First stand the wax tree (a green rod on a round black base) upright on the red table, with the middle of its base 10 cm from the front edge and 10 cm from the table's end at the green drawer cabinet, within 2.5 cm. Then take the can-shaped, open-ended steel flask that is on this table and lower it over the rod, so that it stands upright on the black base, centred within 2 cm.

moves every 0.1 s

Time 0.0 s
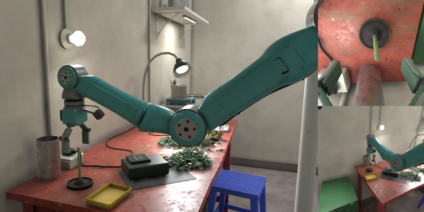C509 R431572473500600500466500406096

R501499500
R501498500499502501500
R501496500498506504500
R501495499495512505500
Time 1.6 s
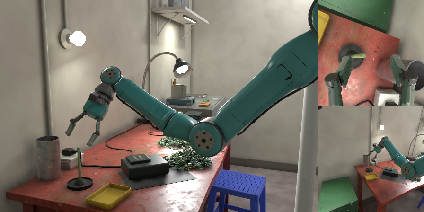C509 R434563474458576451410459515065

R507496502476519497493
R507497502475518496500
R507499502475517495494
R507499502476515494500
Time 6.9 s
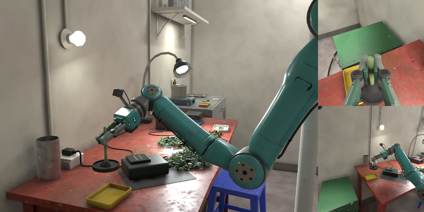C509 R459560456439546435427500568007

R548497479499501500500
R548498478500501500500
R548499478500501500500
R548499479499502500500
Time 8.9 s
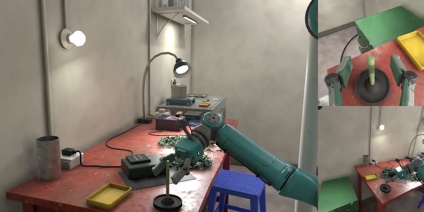C509 R504580437435545439431500573065

hold
hold
R500491500
R500481500500500500507
R500469501
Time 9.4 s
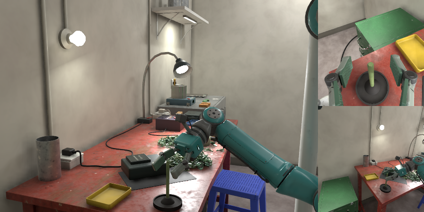C509 R503574437435545439431500573065

R497460502500500500513
R486460509500502500500
R474467516500504500514
R465481522500504500500
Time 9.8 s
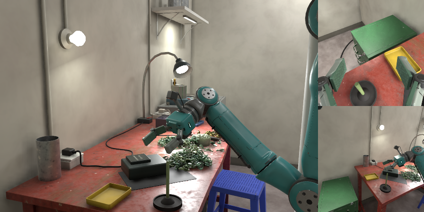C509 R495559442433546442434500575084

R459494526500504500506
R457500527500505500500
R457501527500506501506
R458501527500506501500
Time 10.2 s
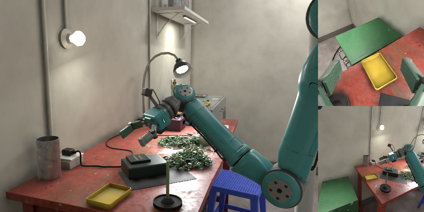C509 R475559454429546446440500580096

R458501527501506500500
R457501527501506500500
R457501527500505501500
R458502527500506501500
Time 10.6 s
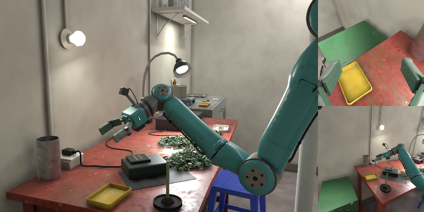C509 R455560466425546451446500584096

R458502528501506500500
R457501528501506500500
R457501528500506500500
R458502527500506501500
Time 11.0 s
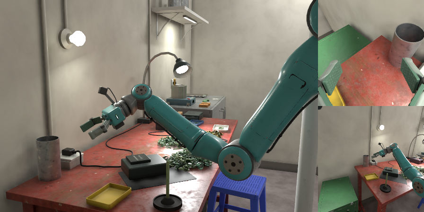C509 R436560478422546457452501588096

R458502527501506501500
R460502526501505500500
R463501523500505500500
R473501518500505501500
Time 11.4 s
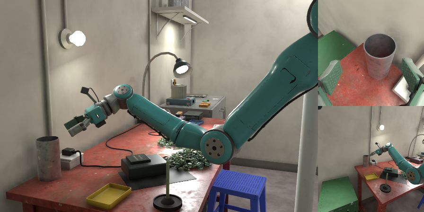C509 R418561488419545462458501591096

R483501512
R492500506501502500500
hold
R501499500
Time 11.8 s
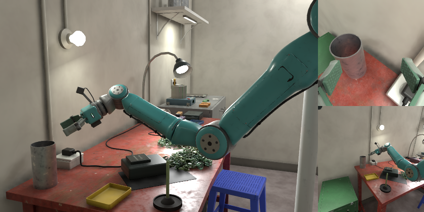C509 R415562491418546464460500592096

hold
hold
R499499493
R497499484
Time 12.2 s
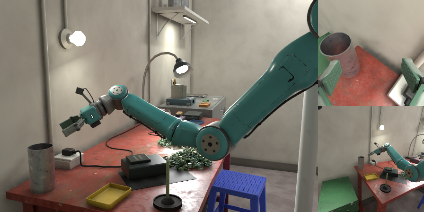C509 R414562489418546465460500592096

R495500474
R494501468
R491506467
R488512470
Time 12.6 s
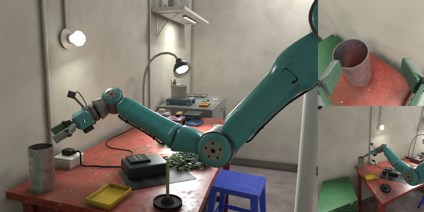C509 R410564475418546465460500592096

R486521478
R486528486
R486533492
R487527495
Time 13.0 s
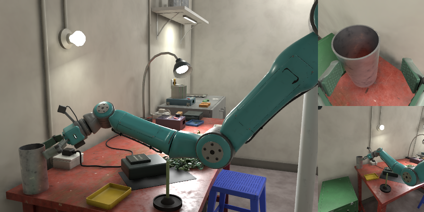C509 R404576470418545464460501592096

R490519496
R494513497
R498505499
R499501500501501500464
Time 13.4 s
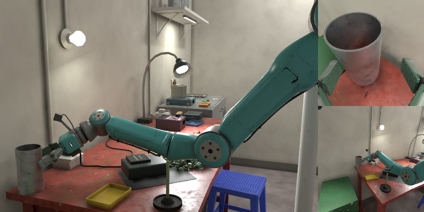C509 R402581468418545464460500592096

hold
hold
hold
hold
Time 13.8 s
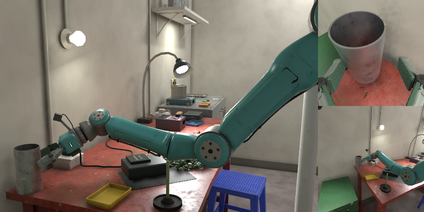C509 R402581468418546465460500592080

hold
hold
hold
R501495500
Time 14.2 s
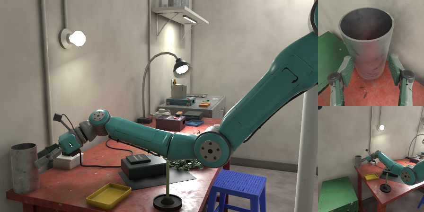C509 R402581468418546465460500592060

R501489500
R502481499
R505472498
R506471498
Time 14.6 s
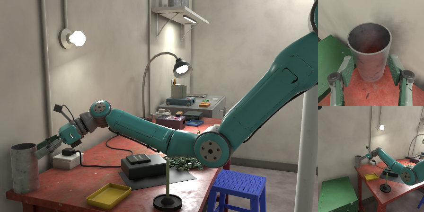C509 R403572468418545465461500592060

R506478498
R505486498
hold
hold
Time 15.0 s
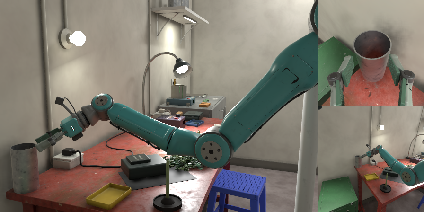C509 R404567468418546465461500592060

hold
hold
R501498500500500500536
hold
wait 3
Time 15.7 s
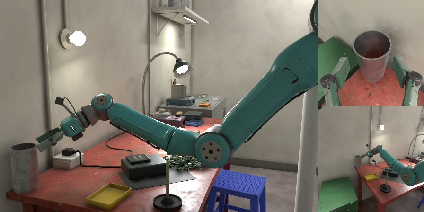C509 R404567468418546465461500592082

hold
hold
hold
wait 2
R495503498
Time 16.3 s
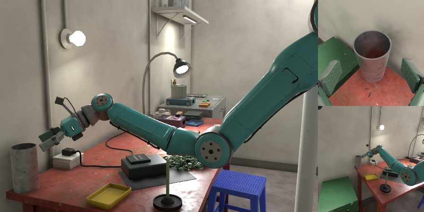C509 R404567468418546465461500592096

R489509496
R483515493
R479520491
R479519491
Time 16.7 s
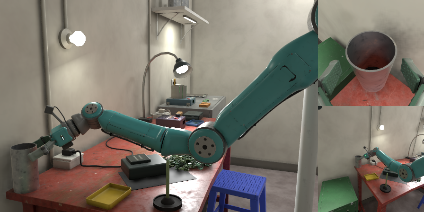C509 R395575464418546465460500592096

R482517492
R486512494
R491508496
R496503498
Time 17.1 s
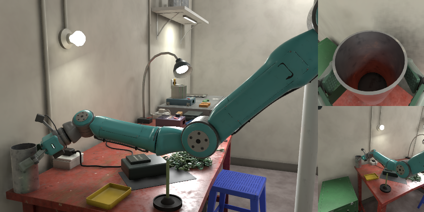C509 R389581462418546465460500592096

hold
R501499500
R501499500500500500464
hold
hold
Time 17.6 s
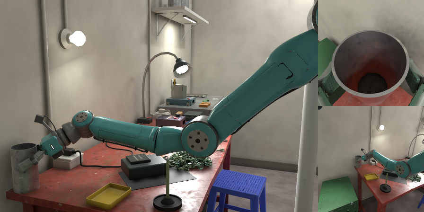C509 R389581462418546465460500592094

hold
hold
hold
R501497500
R501492500
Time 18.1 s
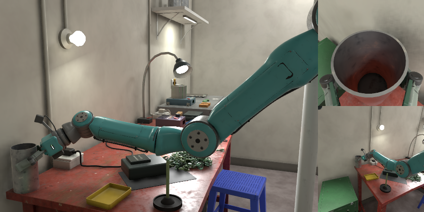C509 R389581462418546465460500592074

R502484500
R503474500
R505468499
R506471499
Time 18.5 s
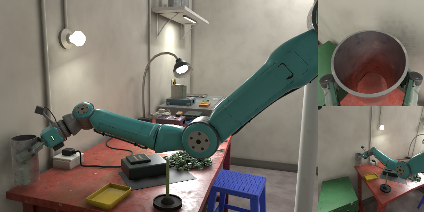C509 R390572462418546465461500592074

R506479499
R504489499
hold
R501497500
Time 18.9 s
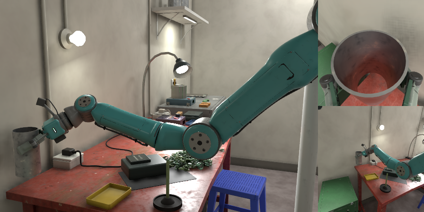C509 R392567462418546465460500592074

hold
hold
hold
R508495498500499500500
R517491496500498500500
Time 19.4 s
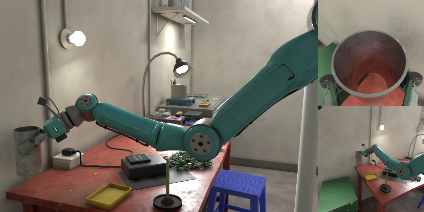C509 R394566461419546464460500591074

R528488493500497500500
R537485491500497500500
R543483489500496500500
R546482488500495500500
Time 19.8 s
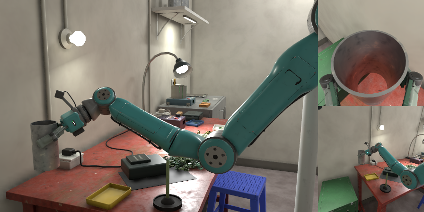C509 R411560457420546461456500590074

R546482488500495500500
R547482489500495500500
R547482488500495500500
R547482488499494500500
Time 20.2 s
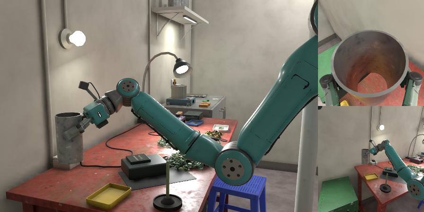C509 R431553453423546456450500586074

R547484488499494500500
R548486488500495500500
R549487487500495500500
R549488488500495500500
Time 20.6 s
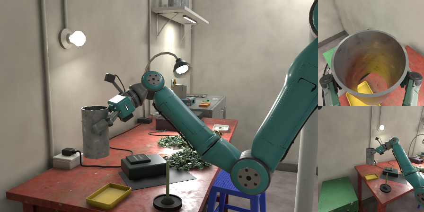C509 R452547448426546450444500583074

R549490488500495500500
R549491488500495500500
R549492488500495500500
R549494488499495500500
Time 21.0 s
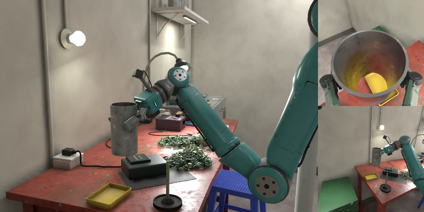C509 R474544443429546446439499579074

R550496487499494500500
R550497488500494500500
R547498489500495500500
R542499489500496500500
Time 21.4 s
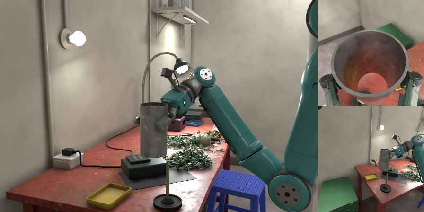C509 R495544438433546441434499575074

R533500491500496500500
R522500494
R511499497
hold
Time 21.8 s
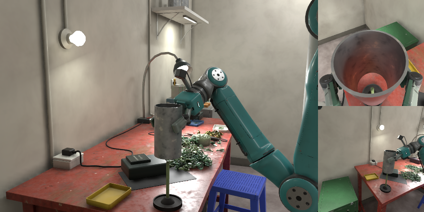C509 R503544436435546439432499573074

hold
hold
R502504500499500501500
R502512501498500501500
R503522501497500502500
